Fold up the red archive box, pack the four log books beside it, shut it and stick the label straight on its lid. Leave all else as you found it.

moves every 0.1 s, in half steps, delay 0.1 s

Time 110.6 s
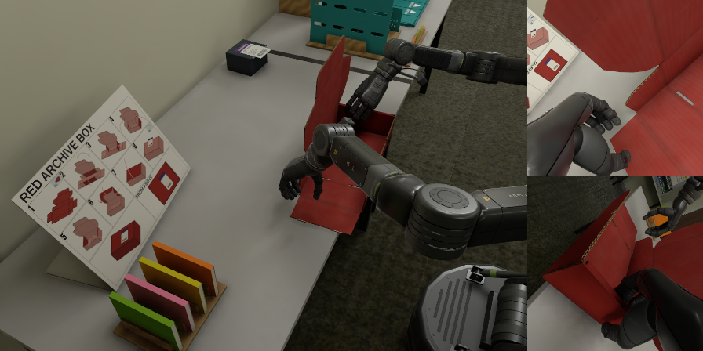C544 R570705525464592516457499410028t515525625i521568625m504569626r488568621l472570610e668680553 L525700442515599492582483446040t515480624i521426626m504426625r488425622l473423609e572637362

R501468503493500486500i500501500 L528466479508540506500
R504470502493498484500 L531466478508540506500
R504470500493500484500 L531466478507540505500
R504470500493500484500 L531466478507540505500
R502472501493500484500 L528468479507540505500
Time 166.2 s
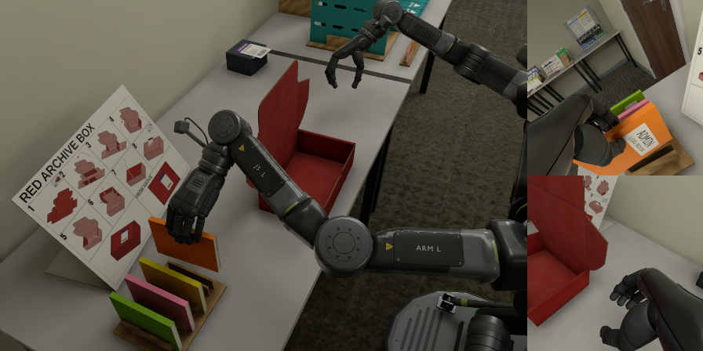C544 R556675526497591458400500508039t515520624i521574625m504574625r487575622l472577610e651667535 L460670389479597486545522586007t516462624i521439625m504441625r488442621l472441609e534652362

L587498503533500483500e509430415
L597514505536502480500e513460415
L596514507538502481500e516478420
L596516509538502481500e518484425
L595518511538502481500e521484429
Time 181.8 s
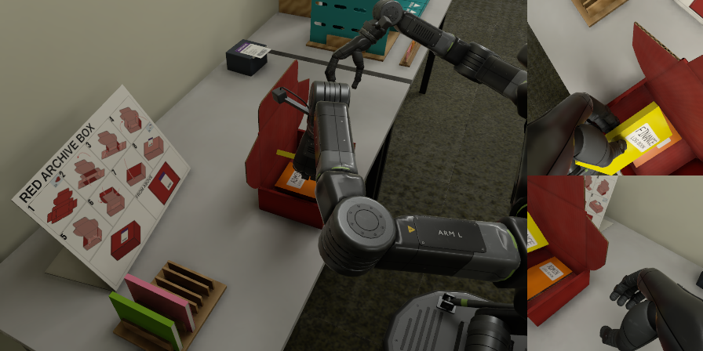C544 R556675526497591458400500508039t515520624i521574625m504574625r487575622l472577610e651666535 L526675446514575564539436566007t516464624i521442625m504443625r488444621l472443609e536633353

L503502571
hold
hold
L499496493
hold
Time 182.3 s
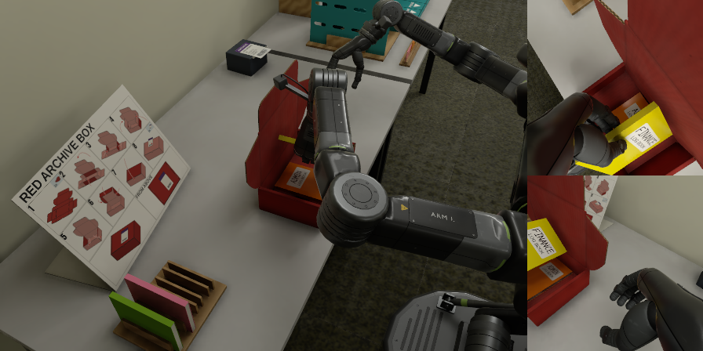C544 R556675526497591458400500508039t515520624i521574625m504574625r487575622l472577610e651666535 L526676458515574565539435565007t516464624i521442625m504443625r488444621l472443609e536633366

L499514502503500499500e498508499
L496546505508502497500e494526493
L493576506509502495500e491544490
L496588505e493550497
L501580503e495542502
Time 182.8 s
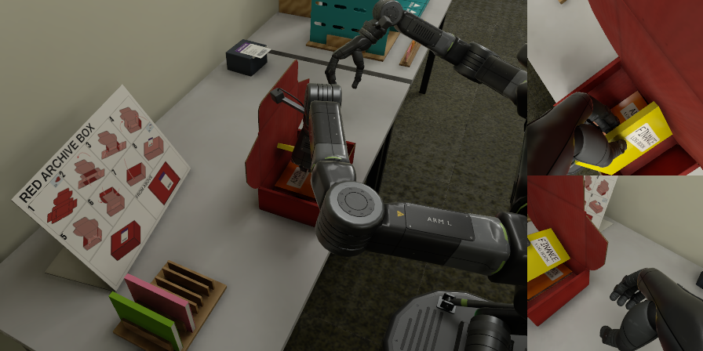C544 R556675526497591458400500508039t515520624i521574625m504574625r487575622l472577610e651666535 L525686460518571568539431562007t516464624i521442625m504443625r488444621l472443609e535638365

L504556500t499481493i500510497m500506497r499500500
L503532497
hold
hold
hold
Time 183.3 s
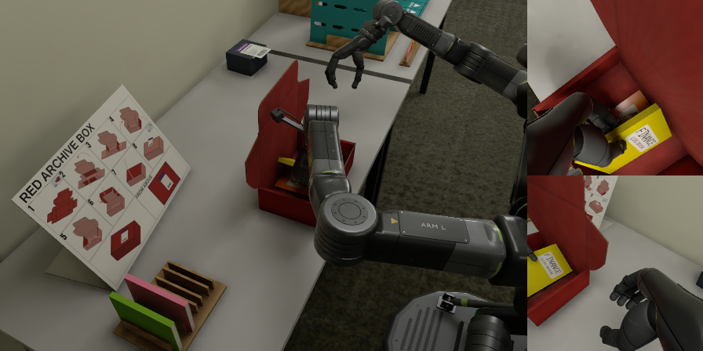C544 R556675526497591458400500508039t515520624i521574625m504574625r487575622l472577610e651666535 L526697460518571568538431562007t515465624i522442625m504443625r487443621l472443609e535644366

L500502496497500501500t499485495i499507497m500505498
L500508496492500503500t500495498i500502499m500502499
L500510494489500506500t500501500i500499500m500499500r500499500l500499500
L502508496487500505500t500501500i500499500m500499500r500498500l500498500
L502508496487500505500t500501500i500498500m500498500r500497500l500498500
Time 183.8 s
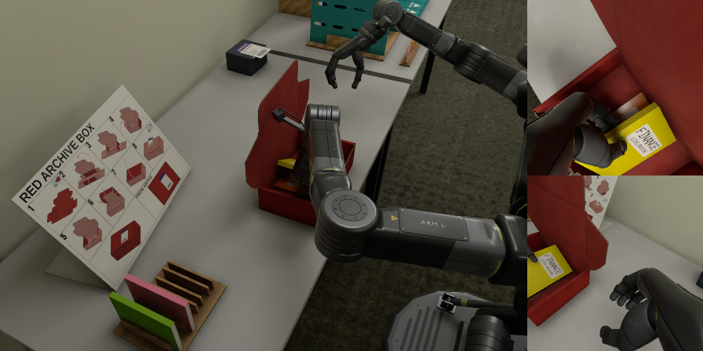C544 R556675526497591458400500508039t515520624i521574625m504574625r487575622l472577610e651666535 L525699460516575564540436565010t516466625i522441625m504442625r487443621l472442609e535644367

L502508496489500506500t500502500i500498500m500498500r500497500l500498500
L500510496489500506500t500506500i500495500m500494500r500494500l500497500
L499510493489500506500t500512499i500489500m500489500r500490500l500486500
L499510493487500505500t500514500i500485500m500486500r500487500l500483500
L499508491487500505500t499513500i500487500m500486500r500485500l502479499
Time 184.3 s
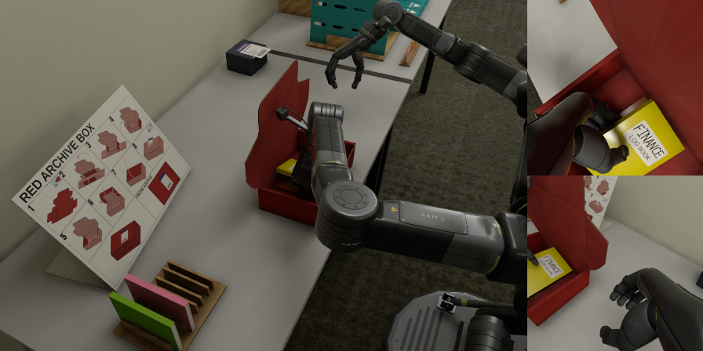C544 R556675526497591458400500508039t515520624i521574625m504574625r487575622l472577610e651666535 L525702459512582556543445571029t516476624i522431625m504432625r487433621l472431609e536643372

L499510491489500506500i499492500l502488499
L498510488489500506500i499496500l500496500
L498506488489500506500t500501500l499502501
L496500488488500504500
L495500485488500504500i500501500
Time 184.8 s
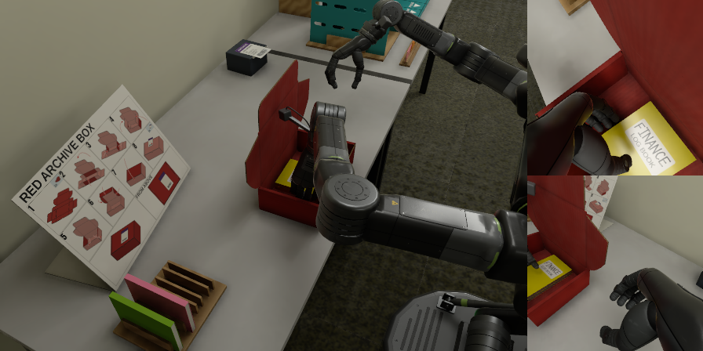C544 R556675526497591458400500508039t515520624i521574625m504574625r487575622l472577610e651666535 L524705457508588548546454576051t515486624i521419625m504421625r487420621l472417609e536643375

L496498483490500504500
L497478486494500504500
L498454488e503470497
L503430488
L506418481
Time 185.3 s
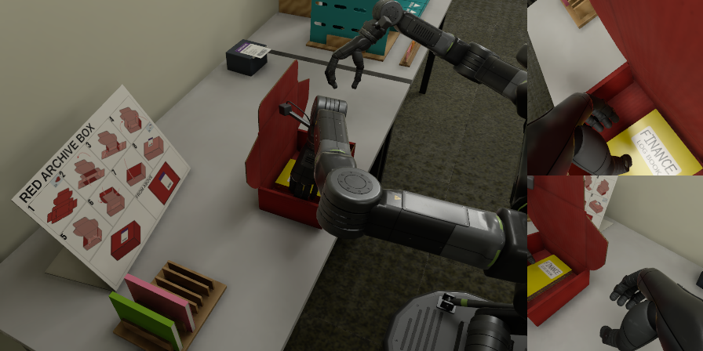C544 R556675526497591458400500508039t515520624i521574625m504574625r487575622l472577610e651666535 L523699453506590542547460579050t515486624i521420625m504421625r487420621l472418609e537639376

L501412470
L493418465
L492444473
hold
hold
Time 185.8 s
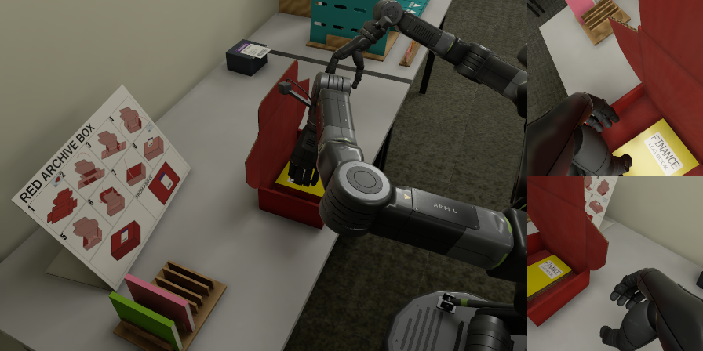C544 R556675526497591458400500508039t515520624i521574625m504574625r487575622l472577610e651666535 L522682448506590542547460579050t515486624i521420625m504421625r487420621l472418609e538630370

hold
hold
L486494455t500494500i500506500m500506500r501505500l500505500e496494462
L469490414t500489500i500511500m500511500r501511500l500510500e493494422
L458488386t500499500i500502500m500501500r500506500l500506500e494498398
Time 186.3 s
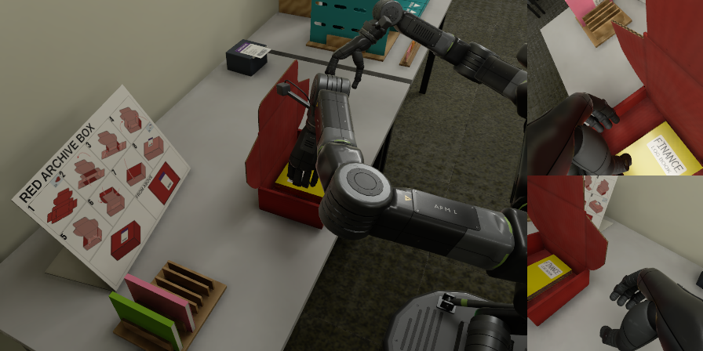C544 R556675526497591458400500508039t515520624i521574625m504574625r487575622l472577610e651666535 L521682443506591542547460579044t515483625i521424625m504425625r488423621l472421609e537630368

L459488384t501494499i500503500m501501500r500506500l500506500e500504396
L459488388t500499500i500503500m500503500r500502500l500502500e506504401
L458490392497500501500t500496500i500505500m500505500r500503500l500503500
L452488396495500502500t500497500i500504500m500505500l500502500
L445490397490498504500t500493498i500504499m500501499
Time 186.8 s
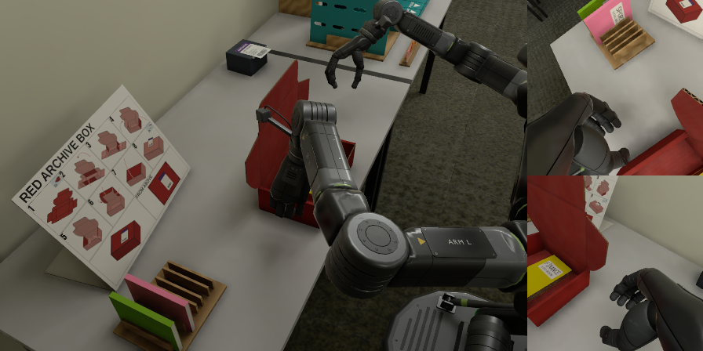C544 R556675526497591458400500508039t515520624i521574625m504574625r487575622l472577610e651666535 L510680416506591542547461579031t515476624i521431626m504431625r488431621l472429610e538630342

L431490409484498507500t500499500i500501500m500501500
L421490418479498509500t500497500i500502500m500501500e508492482
L414490430476496512500t501491498i500505499m500503499
L410490435472496515500t500499500i500501500m500501500
L408494439471496514500t500504501i500498500
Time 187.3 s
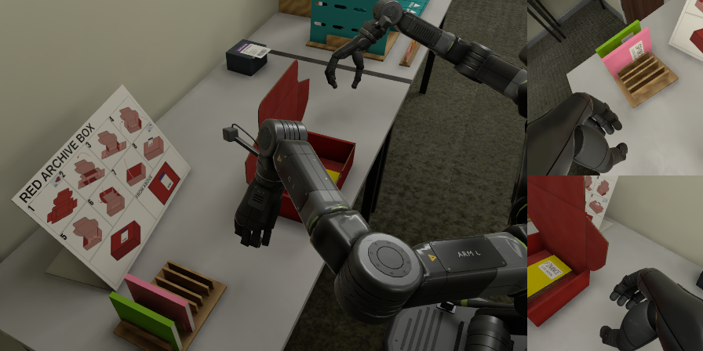C544 R556675525497591458400500508039t515520624i521574625m504574625r487575622l472577610e651666535 L491678395499596528547476585018t516468623i521436625m504434624r488432621l472430610e540630333

L408494440470496516500m500499501
L408494440470496516500
L406494440470496516500e492496540
L406494440470496516500
L405492442469498518500
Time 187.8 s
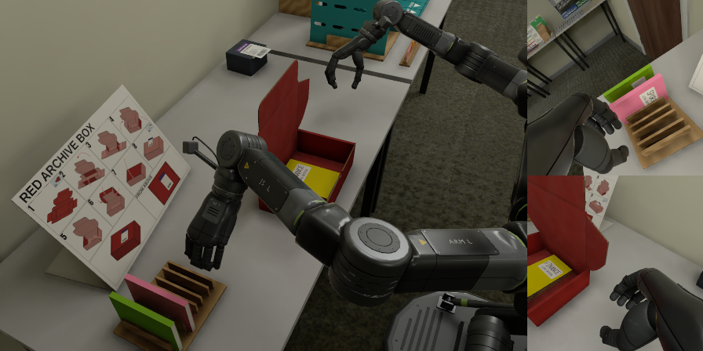C544 R556675525497591458400500508039t515520624i521574625m504574625r487575622l472577610e651666535 L468677379488599503546503589026t515474624i521433625m504433625r488432621l472430610e538630340

L405492442470498516500
L413494445471498514500
L442496463480498511500
L476496486
hold
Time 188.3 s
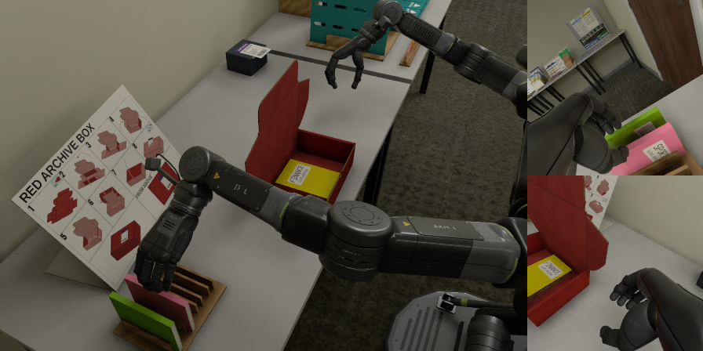C544 R556675526497591458400500508039t515520624i521574625m504574625r487575622l472577610e651666535 L448676366478596481543527586026t515474624i521433625m504433625r488432621l472430610e536634352

L504498502499500502500
hold
L500514500
L497538497
L498554495503502499500e495522502
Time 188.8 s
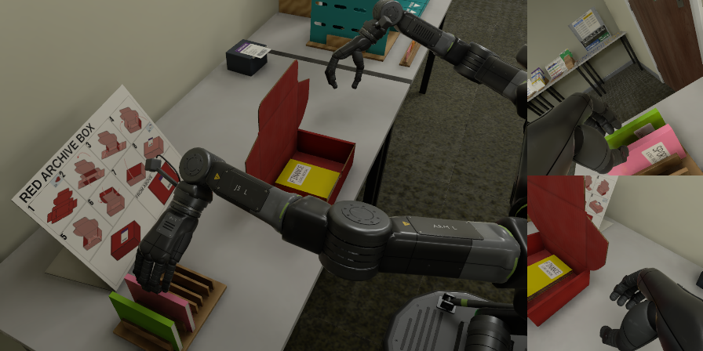C544 R556675526497591458400500508039t515520624i521574625m504574625r487575622l472577610e651666535 L448677366477596481542527586026t515474624i521433625m504433625r488432621l472430610e536634352

L498554495
L500546496
L503542497
L503532499
hold
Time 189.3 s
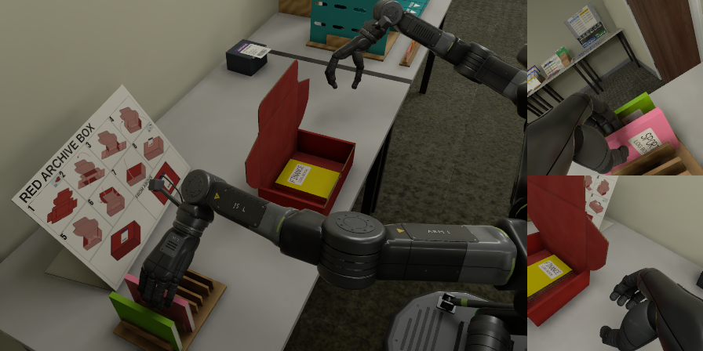C544 R556675525497591458400500508039t515520624i521574625m504574625r487575622l472577610e651666535 L447690366478596482543526586026t515474624i521433625m504433625r488432621l472430610e535639352

hold
hold
hold
hold
Lt500495500i500504500m500505500r500505500l500505500
hold
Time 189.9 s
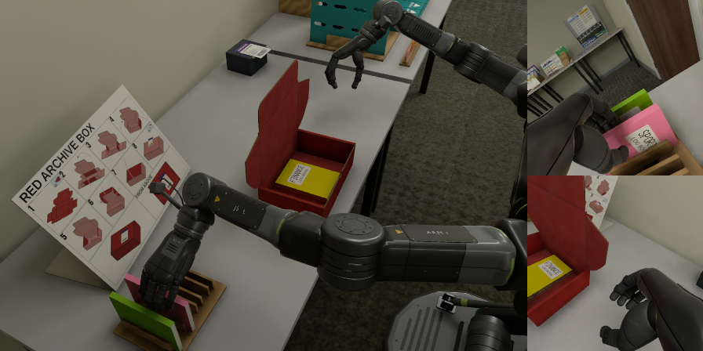C544 R556675525497591458400500508039t515520624i521574625m504574625r487575622l472577610e651666535 L447691366478596482543526586025t515473624i521433625m504433625r488432621l472430610e535640352

Lt500495500i500504500m500505500r500505500l500506500
Lt500496500i500504500m500505500r500505500l500506500
Lt499496500i500504500m500505500r500505500l500506500
Lt499496500i500504500m500506500r500505500l500506500
Lt500501500i500504500m500506500r500505500l500505500
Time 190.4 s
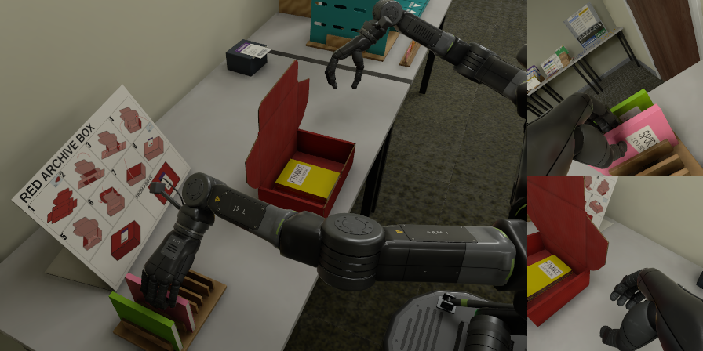C544 R556675525497591458400500508039t515520624i521574625m504574625r487575622l472577610e651666535 L447691366478596482543526586011t515467625i521440625m504442626r488441621l472440610e535640352

Li500504500m500500499r500505500l501501499
Li500505500r500500499
Lt500496499i501500500m500503499r500501500l500502499
Lt500489497i500503498m500505499r500501499l499500500
Lt501482494i499507496m501507498
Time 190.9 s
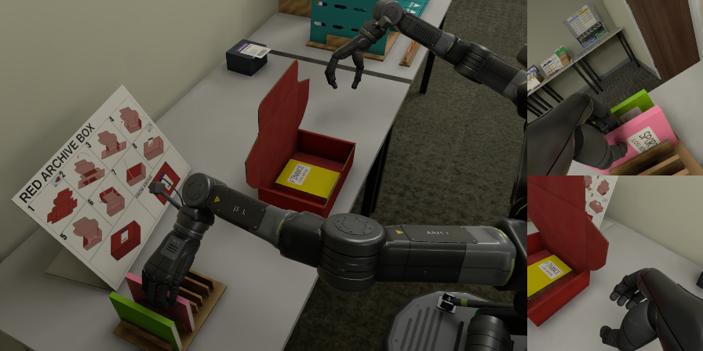C544 R556675525497591458400500508039t515520624i521574625m504574625r487575622l472577610e651666535 L447691365478596482543526586010t515468625i521443626m504444626r487443622l472442609e535640352

Lt502479493i499510496m501507497r501504499l501501500
L503498499r501503499
Lm500508497
Lr500504498l500502499
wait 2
L503470499
L503442499
L503408499
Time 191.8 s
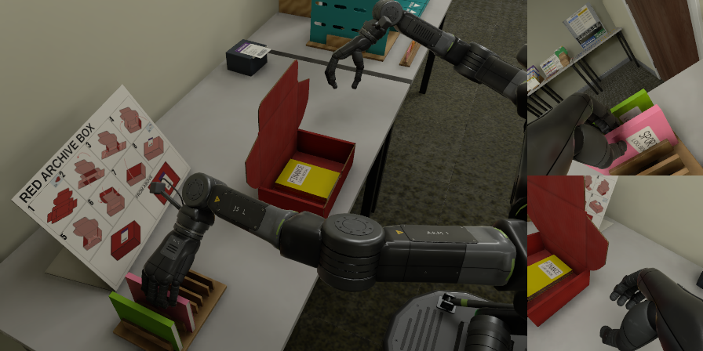C544 R556675525497591458400501508039t515520624i521574625m504574625r487575622l472577610e651666535 L447691366478596482544526586007t515466624i521444625m504444626r487444621l472442609e535640352

L506398500e509456510
L526400511507498499500e512448496
L549416522515500495500m501507496r501500500e514448476
L574450535523500490500
L592484540527502487500
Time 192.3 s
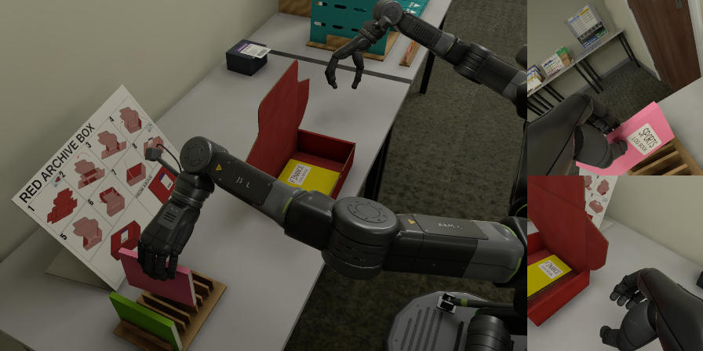C544 R556675526497591458400501508039t515520624i521574625m504574625r487575622l472577610e651666535 L451669368479597487544521587007t516466624i521444625m504446625r488446620l472443608e537629349

L602508546532502485500
L602514546532502485500
L601514548533502483500e512506451
L603514549533502483500e511504457
L603514549535502484500t499480493r499500500l500499501e512510455
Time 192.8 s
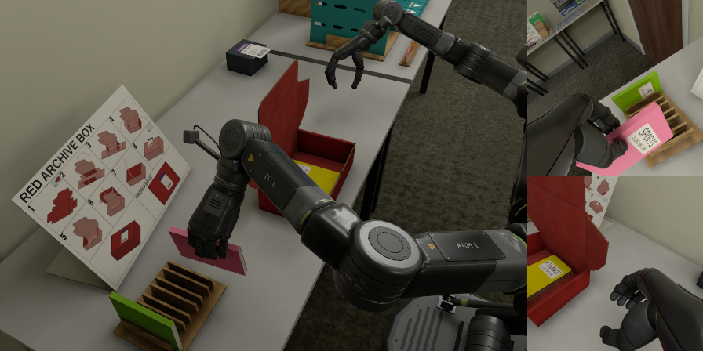C544 R556675525497591458400500508039t515520624i521574625m504574625r487575622l472577610e651666535 L477669381491599514546492588007t517466624i521444625m504446625r488446621l472443608e541627333

L603516549534502486500e510514461
L602516553532502485500e507518468
L597514559530502484500l500501500e506510481
L587512573529502486500
L575508585527502487500
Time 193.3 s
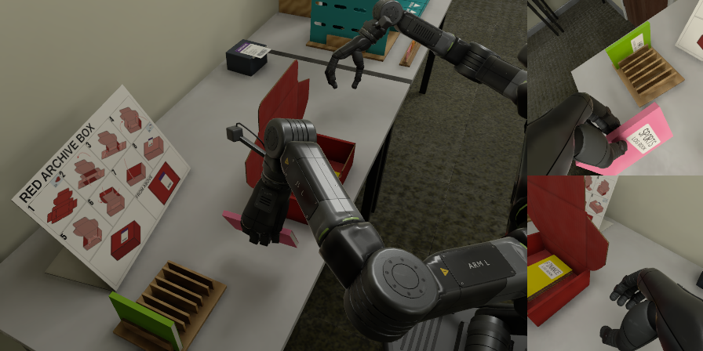C544 R556675525497591458400500508039t515520624i521574625m504574625r487575622l472577610e651666535 L499673394501593537545467583007t516466624i521444625m504445625r487445621l472442609e543629326

L564504596524502488500
L556504601520502489500
L551504603519502491500e482496560
L549502602518500492500
L548500600518500492500
